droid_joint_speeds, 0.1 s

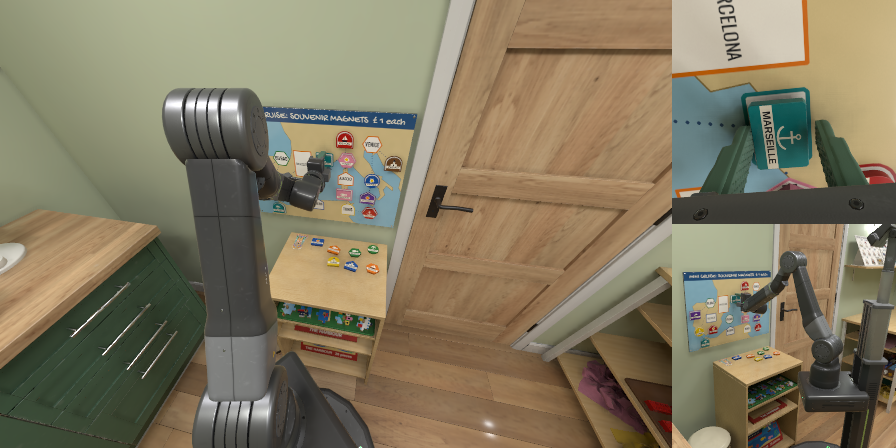R joints 40 37 89 18 -40 -105, 524 -522 391, 63 -78 5, -3 4 100, 48. Torso joints 451. Base. Head -40 40. Camera -104 -57 742, 59 -49 -64, -64 -77 0

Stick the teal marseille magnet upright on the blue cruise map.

[0.01, -0.09, -0.13, 0.20, 0.46, -0.21, 0.57, 0.000, 0.000, 0.000, 0.00, 0.00, 0.00]
